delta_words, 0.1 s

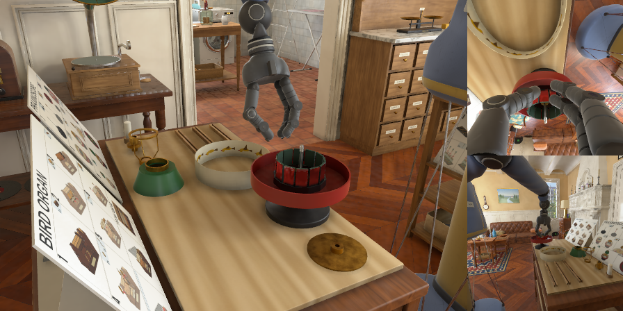R 98 328 849, 19 92 -36, 94 -6 34, 17, tips 0 -20 176, 15 19 178, -15 19 178. Camera 493, 0 42 91, 100 0 0

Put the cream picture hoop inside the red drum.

R left 39 down 20 away 33 tipaway 9 cw 5 tipleft 4 open 1t500500500i500501500m500500500
